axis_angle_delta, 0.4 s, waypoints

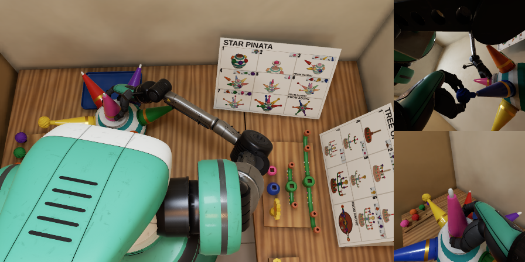R 410 119 214, -38 54 -75, 82 57 0, 48, tips 15 14 124, 24 75 125, 7 77 125, -10 43 56, -22 42 50. L 168 212 198, 99 10 11, 0 73 -68, 28, tips 11 -25 124, 25 -69 125, 6 -67 125, -10 -43 56, -22 -42 51. Base. Camera -131 -160 1312, 38 0 -92, -2 -100 0

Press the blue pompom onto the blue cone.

right position: 0.0 0.0 -0.4; rotation: 0.01 -0.83 0.55 0.2; gripper: 3.3; thumb: -0.2 2.7 -0.5; index: -0.2 -1.3 -0.3; middle: 0.0 -1.1 -0.2; ring: 0.0 0.0 0.0; little: 0.0 0.0 0.0
left position: 0.1 0.0 -0.2; rotation: 0.34 0.88 0.32 0.2; gripper: 1.3; thumb: 0.4 -2.1 -0.6; index: -0.3 1.1 -0.3; middle: -0.1 1.2 -0.5; ring: 0.0 0.0 0.0; little: 0.1 0.0 0.0
base: 0.0 0.0 0.0
